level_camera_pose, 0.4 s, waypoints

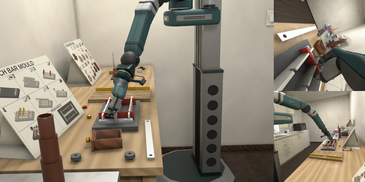R -114 361 1031, -43 90 -7, -3 -9 -100, 20, tips 15 29 124, 20 64 125, 4 65 125. Base. Camera 412, -1 26 97, 100 5 0
R471590508457590493497491400020t500500500i500500500m500500500 B500500500

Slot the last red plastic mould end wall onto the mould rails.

R472580507457590493497491400023t500498500i501502500
